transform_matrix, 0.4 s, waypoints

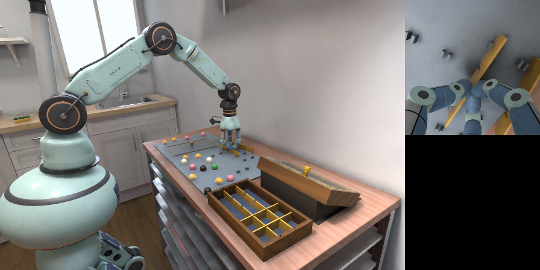R 573 -12 37, -1 0 -100, 100 -1 -1, 0, tips 0 -9 146, 5 4 146, -5 4 145. Base. Camera 28 -789 425, 44 84 -32, 87 -48 -8
matrix: 0.012 1.000 -0.011 0.573 1.000 -0.012 -0.004 -0.012 -0.004 -0.011 -1.000 0.037; gripper: 0.000; thumb: 0.000 -0.009 0.146; index: 0.005 0.004 0.146; middle: -0.005 0.004 0.145
base: 0.000 0.000 0.000

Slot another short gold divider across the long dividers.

matrix: 0.011 1.000 -0.011 0.573 1.000 -0.011 -0.004 -0.012 -0.004 -0.011 -1.000 0.047; gripper: 0.024; thumb: 0.000 0.012 0.132; index: -0.020 -0.012 0.124; middle: 0.021 -0.012 0.124
